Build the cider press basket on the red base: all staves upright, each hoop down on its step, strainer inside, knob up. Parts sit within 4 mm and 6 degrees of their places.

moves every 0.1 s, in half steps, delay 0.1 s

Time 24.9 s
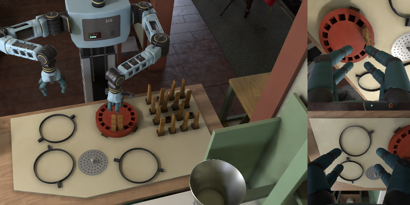C549 R402830546500600501596500528064t519460631i519540631m481541631r481460631e339790586 L478850541501600503474503403022t519519631i519481631m481481631r481519631e530794596

L610500597500544500500
L610500597500544500500
L610500597502544501500e602498595
L610500597503544499500e594494604
L610500597503544499500
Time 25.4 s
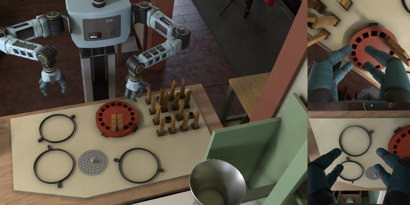C549 R402830546500600501596500528064t519460631i519541631m481541631r481460631e339790586 L500849559501600501446501416022t519519631i519481631m481481631r481519631e555793612

L610502597503544499500
L611500596502544501500
L611500596500544500500
L611500596500544500500
L610500597500544500500
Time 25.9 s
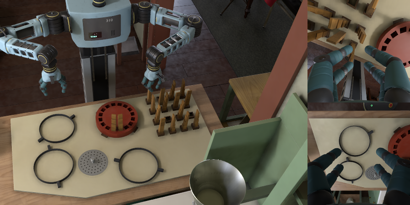C549 R402830546500600501596500528064t519460631i519540631m481540631r481460631e339790586 L523849578500600500423501436022t519519631i519481631m481481631r481519631e571793637

L608504596502544501500
L606508595502544501500
L595518584503540499500
L574530567501532498500
L548532545501524498500
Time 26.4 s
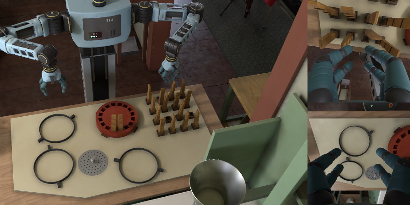C549 R403830547500600500596500528064t519460631i519540631m481541631r481460631e339790586 L545850597500600499407499462022t519519631i519481631m481481631r481519631e575795667

L525524524
hold
hold
hold
hold
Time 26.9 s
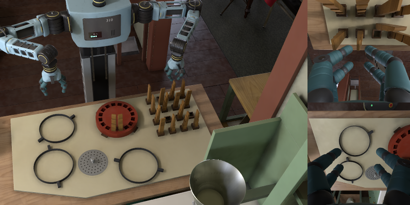C549 R403830546500600500596500528064t519460631i519541631m481540631r481460631e339790586 L551855602500600500404500472022t519519631i519481631m481481631r481519631e574795675

hold
hold
L497500501
hold
hold
L497498501
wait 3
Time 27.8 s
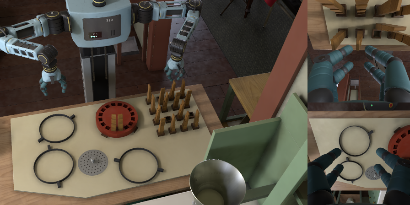C549 R403830546500600500596500528064t519460631i519540631m481541631r481460631e339790586 L551855602500600500404500472022t519519631i519481631m481481631r481519631e574795675

L501512503t500495500i500506500m500504500r500496500
L502526504
L502536504t500495500i500506500m500505500r500495500
L501538503t500495500i500506500m500505500r500495500
L499532502t500495500i500506500m500504500r500496500
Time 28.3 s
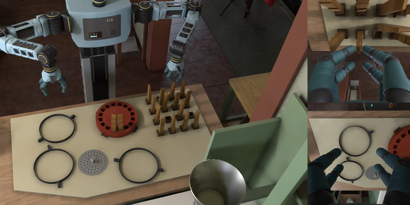C549 R403830546500600500596500528064t519460631i519540631m481541631r481460631e339790586 L551859602500600500404500472011t519514631i519486631m481485631r481515631e574796675

L499522502t500495500i500506500m500505500r500495500
L499512502t500499500i500501499m500505500r500495500
Li500501499
Lm500505500r500495500
Lm500505500r500495500
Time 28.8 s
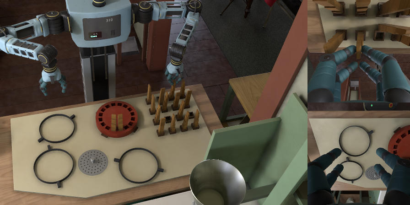C549 R402830546500600500596500528064t519460631i519540631m481541631r481460631e339790586 L551863602500600500404500472006t519511632i519489632m481491631r481509631e574796674

Lt500493497i500510496m500508496r500492496
L499496502t500481490i500527485m500523485r500477485
L499480502t500472483i500539471m500536471r500464471
L499458502t500471481i500542466m500538467r500462467
L499426502500494500500
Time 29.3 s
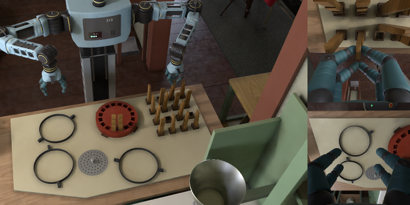C549 R403830546500600500596500528064t519460631i519540631m481541631r481460631e339790586 L551861602500600500404500472002t519508630i519491631m481495630r481505630e574796674

L498400503500488500500
L496376502500482500500i500541466
L493364500500480500500
L485360494502478501500
L471364483502478501500
